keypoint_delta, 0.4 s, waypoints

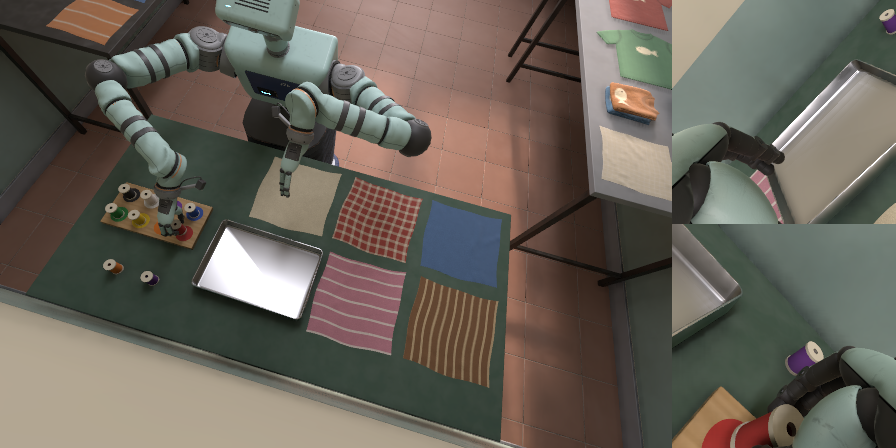R -395 901 391, 0 100 0, -31 0 -95, 23, tips 13 21 104, 18 56 105, 4 57 105. L -64 740 473, 0 100 0, 26 0 97, 81, tips 13 10 103, 18 -89 104, 3 -89 105. Base. Camera 1754, 7 91 42, 100 -8 0

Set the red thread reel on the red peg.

R500511500495500485505500513t501515496i499491498m500493498 B500500500
